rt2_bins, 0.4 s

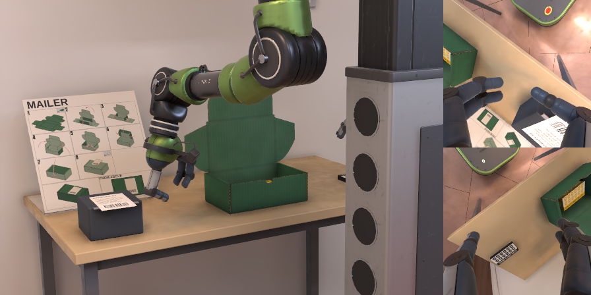R 351 -254 145, 27 27 -92, 41 83 37, 126, tips 0 -73 146, 12 73 146, -12 73 147. L 345 272 91, 28 -28 -92, -41 83 -37, 40, tips 0 29 130, 12 -28 131, -12 -28 130. Base. Camera -1044 835 492, 88 -43 -20, -44 -90 -3

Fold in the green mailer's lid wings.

0 135 128 125 128 130 128 1 128 128 128 128 128 128 128 128 128 135 127 126 128 129 128 174 128 128 128 128 128 128 128 128 128 130 127 128
